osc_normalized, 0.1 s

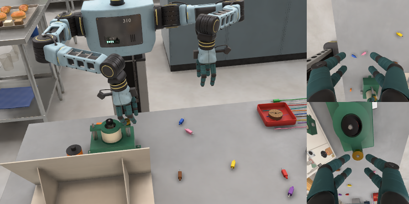R 522 20 162, 3 17 -99, -98 18 0, 34, tips 19 -25 131, 19 25 131, -19 23 131, -19 -23 131. L 414 326 236, 0 0 -100, 100 0 0, 54, tips 19 35 131, 19 -35 131, -19 -35 131, -19 34 131. Base. Camera 1477 76 885, -82 3 -57, 8 99 -6

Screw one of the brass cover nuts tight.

[-0.022, -0.009, 0.000, -0.002, 0.003, 0.349, 0.40, 0.000, 0.000, 0.000, 0.000, 0.000, 0.000, 0.000, 0.000, 0.000, 0.000, 0.000, 0.000, 0.000, 0.000, 0.000, 0.000, 0.000, 0.000, 0.03, 0.000, 0.000, 0.000, 0.000, 0.000, 0.000, 0.000, 0.000, 0.000, 0.000, 0.000, 0.000, 0.000, 0.000, 0.000]
